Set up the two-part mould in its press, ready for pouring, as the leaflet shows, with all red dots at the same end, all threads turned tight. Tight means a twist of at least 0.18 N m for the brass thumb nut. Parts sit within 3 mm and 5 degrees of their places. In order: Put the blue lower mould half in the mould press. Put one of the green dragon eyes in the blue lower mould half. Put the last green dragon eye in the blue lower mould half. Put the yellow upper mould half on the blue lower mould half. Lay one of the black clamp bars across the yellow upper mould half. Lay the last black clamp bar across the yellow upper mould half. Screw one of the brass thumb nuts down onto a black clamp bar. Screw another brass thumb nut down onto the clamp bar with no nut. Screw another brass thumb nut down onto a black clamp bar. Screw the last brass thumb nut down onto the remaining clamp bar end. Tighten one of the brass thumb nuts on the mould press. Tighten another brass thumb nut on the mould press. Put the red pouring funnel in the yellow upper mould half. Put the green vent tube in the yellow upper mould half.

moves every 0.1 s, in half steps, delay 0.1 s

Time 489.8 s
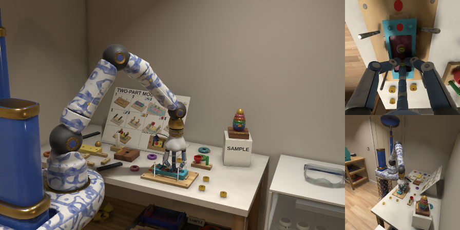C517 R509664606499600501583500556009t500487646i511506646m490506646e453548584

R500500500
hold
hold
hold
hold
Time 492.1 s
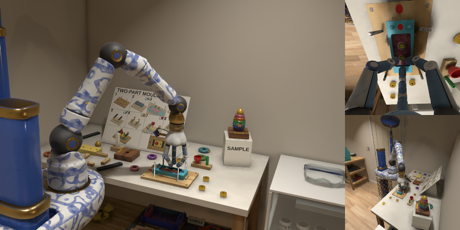C517 R509658606499600501582500557017t500483646i515508646m486508646e450546582

R491466504501498498500t500488500i510506500m490506500
R460458522506492490500t500484500i514509500m486508500
R427462540510484483500t500483500i515510500m484509500
R407476549517480475500t500483500i516510500m484510500
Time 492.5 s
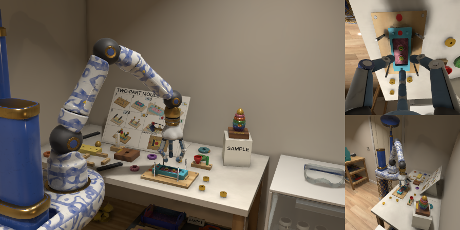C517 R501651610505600505578493562049t500466647i528516646m472516646e440540577

R401492551523478470500t500483500i516509500m484510500
R399502551527476469500t500488500
R398506554528472473500
R398506554522470480500
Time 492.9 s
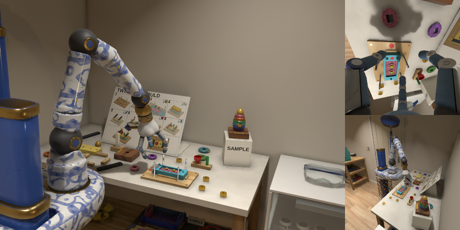C517 R481650622525593525562465570083t500450647i543525646m457525646e424534567

R398506556516468488500
R397506558507466496500
R397506560500466502500
R395506560501464504500
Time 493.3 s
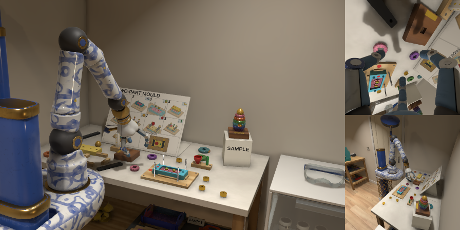C517 R460652633522590537541457580085t500449647i544525646m457526646e419533565

R395508560502464501500
R393508561500464502500
R392506563497464503500
R394506563489466505500
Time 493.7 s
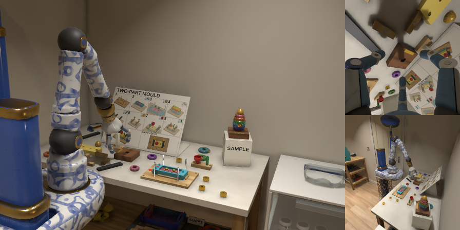C517 R438653646511590541520457588085t500449647i544525646m457526646e418534571

R398506562479468505500
R400506563468470506500
R402506563462472505500
R404508560462476503500
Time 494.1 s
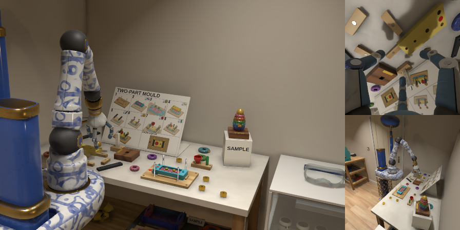C517 R416654658501597522501478597085t500449647i544525646m457526646e416538585

R405512558463478501500
R416516551473482498500
R430522542484486500500
R457522525492492500500
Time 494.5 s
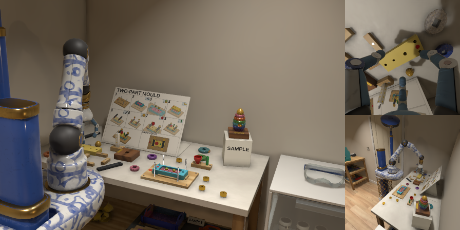C517 R397658669500600501486499599085t500449647i544525646m457526646e412548603

R479522513498496500500
R493514504
hold
hold
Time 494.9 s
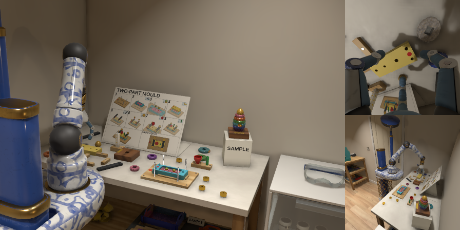C517 R395661670500600500485500599085t500449647i544525646m457526646e410550607

hold
R502512500
R500524498
R500534498
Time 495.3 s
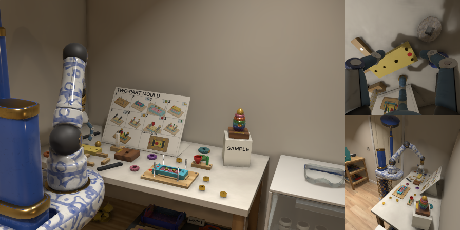C517 R395663670500600501486499599085t500449647i544525646m456526646e410551608

R500538500
R500530500
R500518500
hold
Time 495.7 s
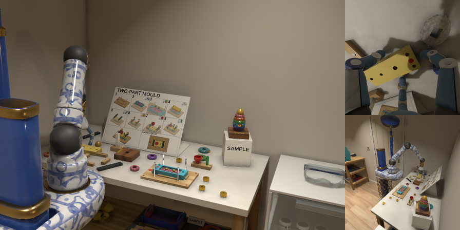C517 R395669670500600500486500599085t500449647i544525646m457526646e410554611

R502502500
hold
R500500500
Rt500503500i497498500m503498500
Rt500508500i492496500m507495500
Rt500512500i489494500m510494500
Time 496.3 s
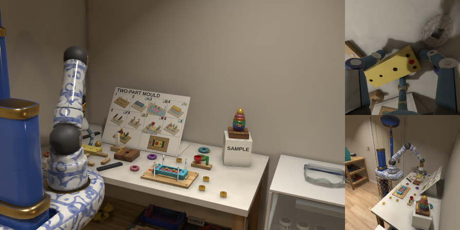C517 R395670670500600501486499599082t500451647i542524646m458525646e410554611

Rt500512500i490494500m510494500
Rt500504500i497498500m503498500
Rt500503499i496497499m505497499
Rt500508497i489493497m511493497
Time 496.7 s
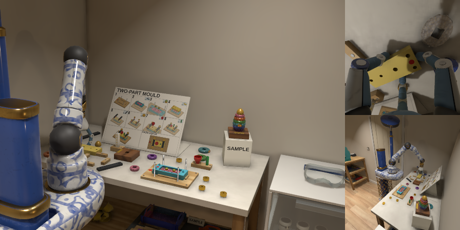C517 R395670670500600501486499599063t500460646i534520646m466520646e410554611

Rt500513496i484490495m517490495
hold
Ri485492496
Rm515490496
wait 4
R502498500
hold
hold
R501484498
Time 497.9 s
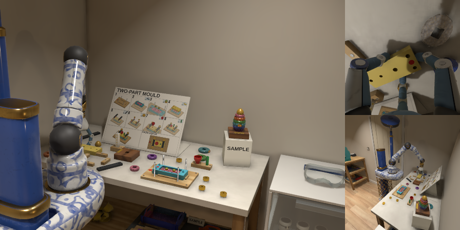C517 R395670670499600501486499599062t500461646i534520646m466521646e410554611

R503468497t500511498m514489496
R516444490504500501500
R532430480511500502500
R560430461523500501500
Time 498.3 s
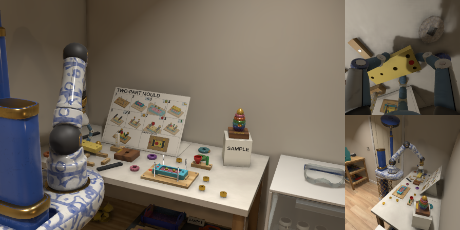C517 R398658668498600508485492599057t500467645i538522646m472518645e412547603

R588442446533500498500i484489496m512490496
R601460434540500494500i478487495m506495498
R607476433539502493500i470480495
R579496452523502492500
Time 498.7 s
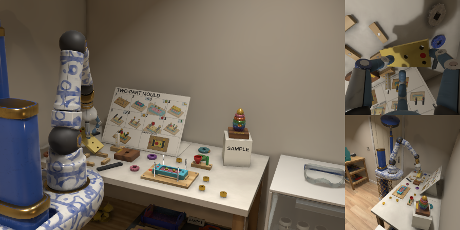C517 R413648659498594535485465593068t500471644i559544643m480511642e416535577

R481510515488500501500t500496501i464470500m495503502 B500500500
Rt500492502i470468503m490506503
Ri476474501
hold
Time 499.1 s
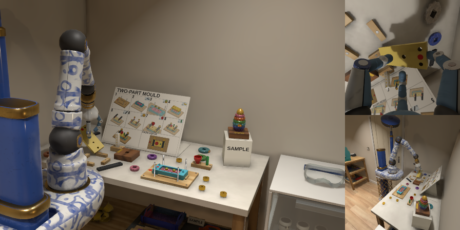C517 R409648662496595532486468594069t500465646i549536645m472516645e416536580

R512508491497500495500
hold
hold
hold
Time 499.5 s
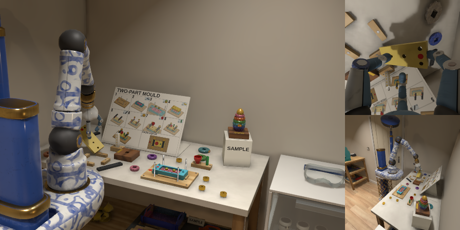C517 R409647662496595532485468593072t500464646i550536645m470517645e416536580

hold
hold
R509510494
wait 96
R505514497494500493500
R500516500493498489500
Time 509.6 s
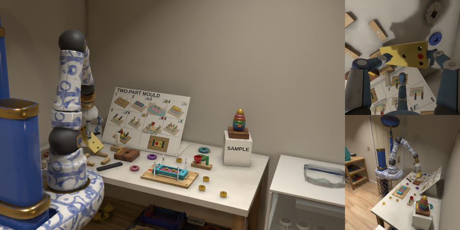C517 R409647662497595532485468593072t500464646i550536645m470517645e416536580

R496520501490496486500
R493522504489496482500
R491524506490496478500
R490526509490496476500
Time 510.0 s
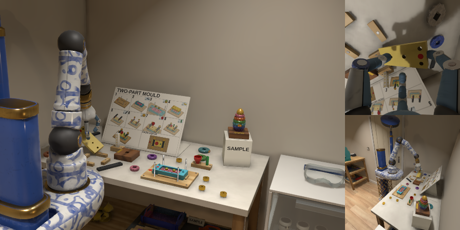C517 R406650663503596528480473594072t500464646i550536645m470517645e412538585

R489528507488496474500
R491528506488496474500
R493528506488494474500
R493530506488494476500
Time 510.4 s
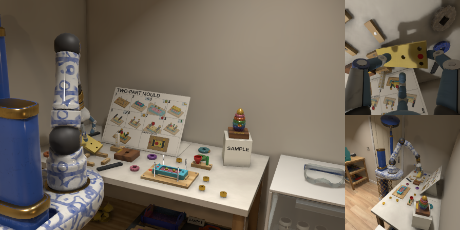C517 R403654665517596522473483595072t500464646i550535646m470517645e406542593

R495530505489496478500
R497528503489496478500m501500500
R500524502489496478500t500501500i478481499m502499500
R502522501491496480500t500502499i477480498m503498499
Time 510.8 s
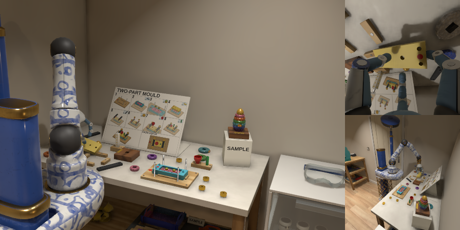C517 R400659667529594516468494594071t500464646i549535646m471517645e400547600

R504520501492498483500t500503499i476480498m503498499
R506518499493498487500t500503499i475479497m504498499
R510514498493498489500t500503499i475479497m504498499
R509512496496498491500t500503499i474479496m504498499
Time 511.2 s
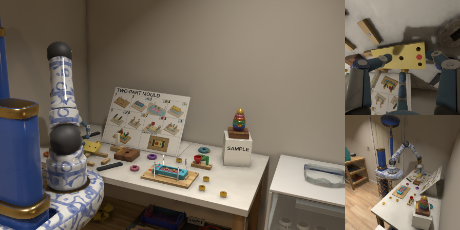C517 R398662668536592513465501594064t500467645i547533646m474515644e396550604

R511508495t500503499i473478496m504498499
Rt500503500i472478496m504498499
Rt500502500m503498499
Ri474477495
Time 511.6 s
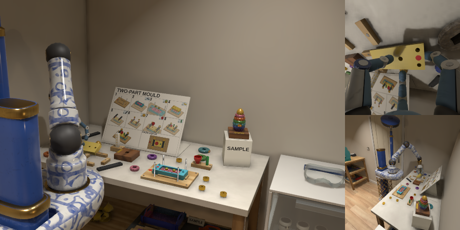C517 R398663668538592513465502594056t500471644i544534646m479512643e395551605

hold
Ri508504500
hold
Ri509505499
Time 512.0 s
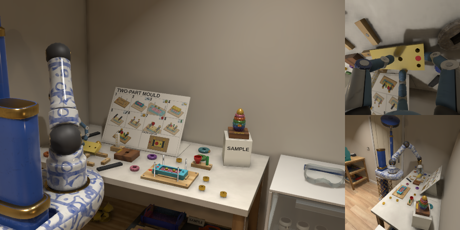C517 R399663668538591512465502594060t500471644i549537646m480512643e395551605

Ri505502500
Ri500499501
Ri495496502
Ri494496501
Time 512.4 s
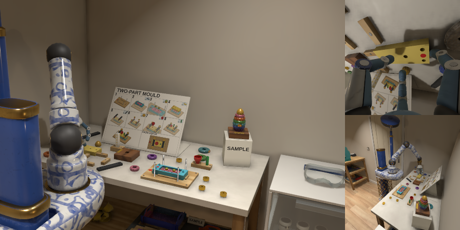C517 R400663668539591512465503594064t500471644i555540646m480512643e395551605

Ri493495501
Ri492495501
Ri492494501
Ri492494501
Ri492494501
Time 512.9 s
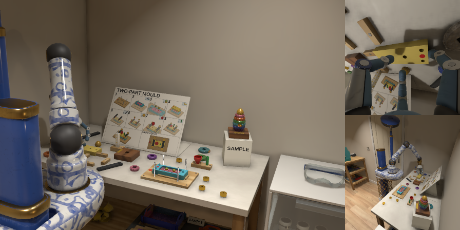C517 R399664668539591512465503594062t500471644i552538646m480512643e395551605

Ri492493501
Rt500486502i495489501m492505502
Rt500486503m492505503
Rt500487502m492505502
Rm492505502
Rm492505502
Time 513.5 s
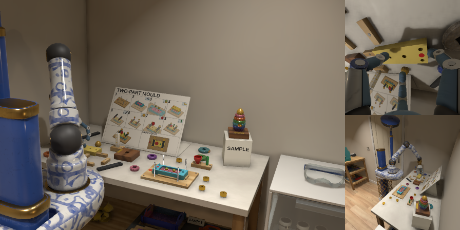C517 R399664668539591512465503594078t500456647i554535646m472517645e395551605

Rm492504501
Rm493503500
hold
hold
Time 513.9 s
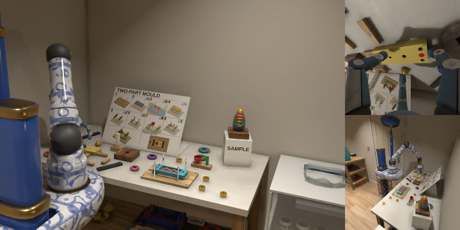C517 R399663668539591512465503594085t500455647i554535646m463521647e395551605

Rm499501500
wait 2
Rt500493500i501498501m493504500
Ri502498501
Rt500494500i502499501m495503500
Ri503500501
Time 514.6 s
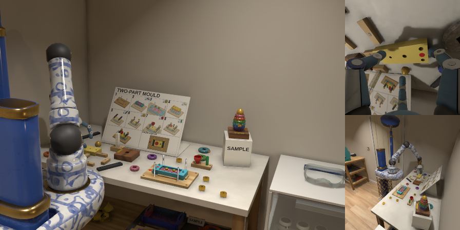C517 R400663668539591512465503594097t500449647i557536647m456525647e395551605

Ri503501500
Ri503502500
Ri501502499
Ri500500499
Ri500498500
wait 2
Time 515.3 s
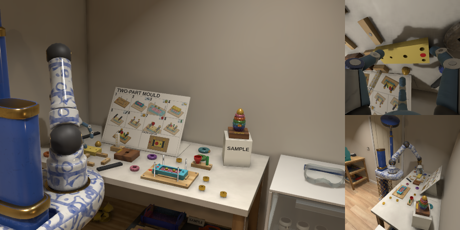C517 R400664668540591512465503594101t500448647i561537647m455526647e395551605

R498496500497504505500i500499500
R495492503497506511500
R491490504495510520500
R491490504494514528500
